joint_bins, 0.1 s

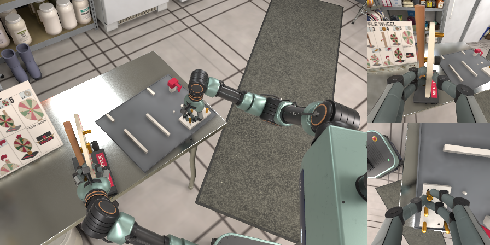R joints 15 38 91 38 -105 25, 482 -448 71, 2 0 -100, 91 -41 2, 0, tips 0 -10 144, 12 10 147, -12 0 143. L joints 48 -12 65 37 -71 42, 743 -31 272, 49 -72 -49, -82 -57 0, 7, tips 0 13 145, 12 -11 147, -12 -11 147. Torso joints 762. Base. Camera 438 333 1127, 6 -58 -81, -98 -20 8

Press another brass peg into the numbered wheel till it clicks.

127 129 135 133 132 131 0 128 128 128 128 128 128 128 128 128 128 128 128 128 128 128 0 128 128 128 128 128 128 128 128 128 128 128 128 128
